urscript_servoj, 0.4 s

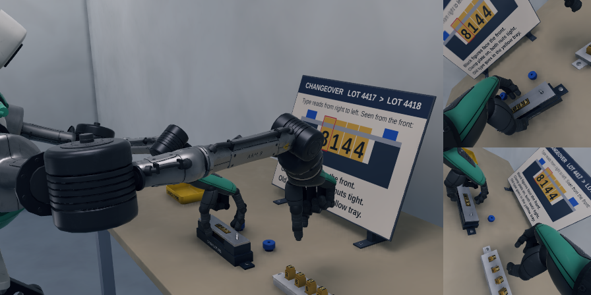R joints 125 75 -118 92 116 -54 -32, 544 -358 121, 1 1 -100, 76 65 2, 22, tips 15 20 124, 15 71 125, 6 44 74, -10 41 66, -22 39 60. L joints 76 -1 -76 87 30 -96 77, 497 -145 51, 0 0 -100, -100 -1 0, 50, tips 15 -15 124, 23 -79 125, 6 -79 125, -10 -40 66, -22 -39 60. Torso joints 231. Base. Camera 11 -1055 511, 46 85 -27, 87 -48 -4
servoj([2.1786, 1.3061, -2.0570, 1.6003, 2.0199, -0.9464, -0.5577]) # right
rq_move(196) # right
set_thumb([0.015, 0.020, 0.124]) # right
set_index([0.015, 0.071, 0.125]) # right
set_middle([0.006, 0.044, 0.074]) # right
set_ring([-0.010, 0.041, 0.066]) # right
set_little([-0.022, 0.039, 0.060]) # right
servoj([1.3292, -0.0221, -1.3196, 1.5098, 0.5215, -1.6708, 1.3416]) # left
rq_move(123) # left
set_thumb([0.015, -0.015, 0.124]) # left
set_index([0.023, -0.079, 0.125]) # left
set_middle([0.006, -0.079, 0.125]) # left
set_ring([-0.010, -0.040, 0.066]) # left
set_little([-0.022, -0.039, 0.060]) # left
set_torso([0.231])
set_base([0.000, 0.000, 0.0000])

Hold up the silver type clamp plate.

rq_move(246) # right
set_thumb([0.016, 0.036, 0.121]) # right
set_index([0.017, 0.053, 0.121]) # right
set_middle([0.006, 0.044, 0.071]) # right
set_ring([-0.010, 0.041, 0.063]) # right
set_little([-0.021, 0.039, 0.058]) # right
rq_move(122) # left
set_thumb([0.015, -0.014, 0.124]) # left
set_index([0.023, -0.080, 0.125]) # left
set_ring([-0.010, -0.040, 0.065]) # left
set_little([-0.021, -0.039, 0.059]) # left
set_base([0.000, 0.000, -0.0001])
